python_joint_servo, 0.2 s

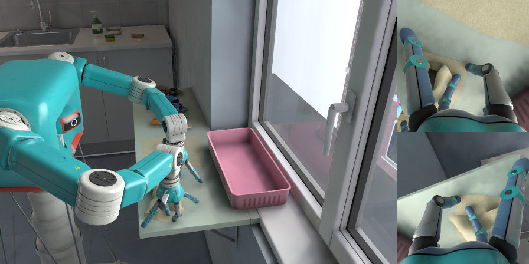R joints 68 53 -75 103 78 -79 -55, 446 -215 12, 0 0 -100, -51 86 0, 17, tips 0 -15 123, 95 0 110, 0 15 123, -96 0 108. L joints 76 13 -70 71 -108 87 137, 469 -13 13, 0 0 -100, 40 92 0, 17, tips 0 15 123, 92 0 112, 0 -15 123, -90 0 114. Torso joints 383. Base. Camera 465 -1093 768, 7 88 -47, 100 -8 -1
right.servo_j([1.189, 0.917, -1.306, 1.803, 1.362, -1.387, -0.968])
right.gripper.move(0.017)
right.move_thumb(0.000, -0.015, 0.123)
right.move_index(0.095, 0.000, 0.110)
right.move_middle(0.000, 0.015, 0.123)
right.move_ring(-0.096, 0.000, 0.108)
left.servo_j([1.321, 0.226, -1.225, 1.237, -1.878, 1.518, 2.398])
left.gripper.move(0.017)
left.move_thumb(0.000, 0.015, 0.123)
left.move_index(0.092, 0.000, 0.112)
left.move_middle(0.000, -0.015, 0.123)
left.move_ring(-0.090, 0.000, 0.114)
torso.move(0.383)
base.move(0.000, 0.000, 0.000)

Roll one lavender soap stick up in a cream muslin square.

right.servo_j([1.187, 0.915, -1.307, 1.804, 1.361, -1.386, -0.966])
right.gripper.move(0.009)
right.move_thumb(0.000, -0.011, 0.123)
right.move_index(0.097, 0.000, 0.108)
right.move_middle(0.000, 0.012, 0.123)
right.move_ring(-0.096, 0.000, 0.109)
left.servo_j([1.321, 0.224, -1.226, 1.233, -1.878, 1.517, 2.397])
left.gripper.move(0.008)
left.move_thumb(0.000, 0.011, 0.123)
left.move_index(0.096, 0.000, 0.109)
left.move_middle(0.000, -0.011, 0.123)
left.move_ring(-0.096, 0.000, 0.109)
